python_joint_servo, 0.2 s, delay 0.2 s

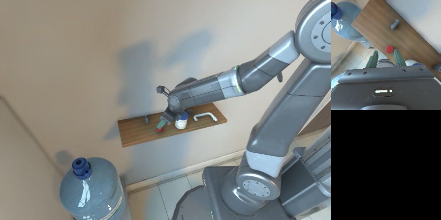R joints 34 15 114 7 27 -13, 358 -269 931, 37 -18 -91, -45 -89 0, 45. Torso joints 398. Base. Camera 402 235 1465, -8 -74 -67, -100 5 6
arm.servo_j([0.601, 0.263, 1.988, 0.121, 0.476, -0.229])
arm.gripper.move(0.045)
torso.move(0.398)
base.move(0.000, 0.000, 0.000)

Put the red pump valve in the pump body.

arm.servo_j([0.645, 0.287, 2.001, 0.171, 0.431, -0.308])
